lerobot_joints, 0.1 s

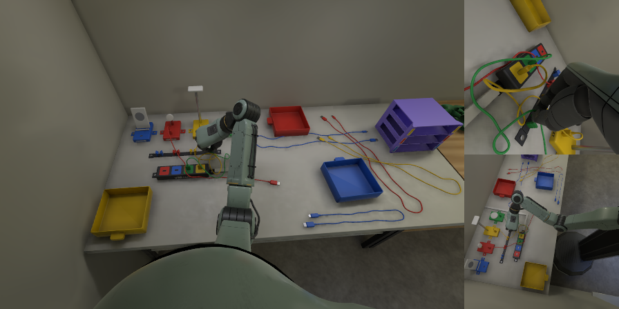R joints 23 31 88 45 -108 -96, 666 -100 49, 34 -1 -94, 9 100 2, 0, tips 21 48 149, 23 62 151, 8 54 76, -14 51 68. Torso joints 547. Base. Head -17 51. Camera 102 -23 720, 60 -18 -78, -29 -96 0
{"j1.pos": 23.2, "j2.pos": 31.4, "j3.pos": 88.2, "j4.pos": 44.7, "j5.pos": -107.7, "j6.pos": -95.6, "grip.pos": 0, "thumb_x.pos": 20.7, "thumb_y.pos": 48.0, "thumb_z.pos": 149.1, "index_x.pos": 23.3, "index_y.pos": 62.5, "index_z.pos": 150.5, "middle_x.pos": 7.7, "middle_y.pos": 54.0, "middle_z.pos": 75.9, "ring_x.pos": -13.5, "ring_y.pos": 51.3, "ring_z.pos": 67.7, "t1.pos": 546.5, "forward.pos": 0.0, "left.pos": 0.0, "turn_left.pos": 0.0, "pan.pos": -17.1, "tilt.pos": 51.5}

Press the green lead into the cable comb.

{"j1.pos": 23.3, "j2.pos": 31.3, "j3.pos": 88.1, "j4.pos": 44.8, "j5.pos": -107.5, "j6.pos": -95.8, "grip.pos": 0, "thumb_x.pos": 20.6, "thumb_y.pos": 60.1, "thumb_z.pos": 145.3, "index_x.pos": 25.0, "index_y.pos": 49.0, "index_z.pos": 146.1, "middle_x.pos": 7.7, "middle_y.pos": 54.1, "middle_z.pos": 75.8, "ring_x.pos": -13.5, "ring_y.pos": 50.5, "ring_z.pos": 68.1, "t1.pos": 546.5, "forward.pos": 0.1, "left.pos": 0.0, "turn_left.pos": 0.0, "pan.pos": -16.9, "tilt.pos": 51.5}
